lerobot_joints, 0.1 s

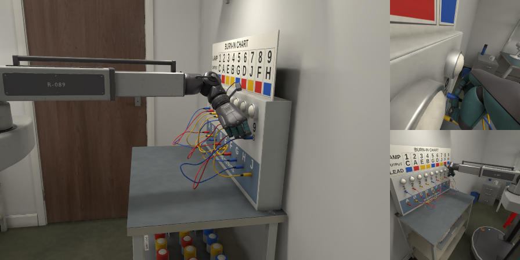R joints -4 89 198 -43 -74 115, 820 -80 224, 46 -5 -89, -9 -100 1, 0, tips 16 38 105, 19 57 104, 7 32 70, -8 29 63, -17 31 56. Torso joints 700. Base. Camera 415 -907 469, 26 94 -23, 97 -26 2
{"j1.pos": -3.5, "j2.pos": 89.4, "j3.pos": 197.6, "j4.pos": -43.2, "j5.pos": -73.7, "j6.pos": 114.7, "grip.pos": 0, "thumb_x.pos": 15.8, "thumb_y.pos": 37.9, "thumb_z.pos": 104.7, "index_x.pos": 19.5, "index_y.pos": 56.9, "index_z.pos": 103.7, "middle_x.pos": 6.9, "middle_y.pos": 32.3, "middle_z.pos": 69.5, "ring_x.pos": -7.7, "ring_y.pos": 28.9, "ring_z.pos": 63.3, "little_x.pos": -17.1, "little_y.pos": 30.9, "little_z.pos": 56.1, "t1.pos": 699.9, "forward.pos": 0.0, "left.pos": 0.0, "turn_left.pos": 0.0}

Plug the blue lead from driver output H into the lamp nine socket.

{"j1.pos": -3.4, "j2.pos": 89.3, "j3.pos": 203.6, "j4.pos": -43.2, "j5.pos": -73.5, "j6.pos": 114.7, "grip.pos": 0, "thumb_x.pos": 20.4, "thumb_y.pos": 59.8, "thumb_z.pos": 87.7, "index_x.pos": 23.3, "index_y.pos": 37.9, "index_z.pos": 87.7, "middle_x.pos": 6.7, "middle_y.pos": 32.5, "middle_z.pos": 70.3, "ring_x.pos": -7.7, "ring_y.pos": 28.6, "ring_z.pos": 62.5, "little_x.pos": -16.3, "little_y.pos": 30.9, "little_z.pos": 56.9, "t1.pos": 699.9, "forward.pos": 0.2, "left.pos": 0.0, "turn_left.pos": 0.0}
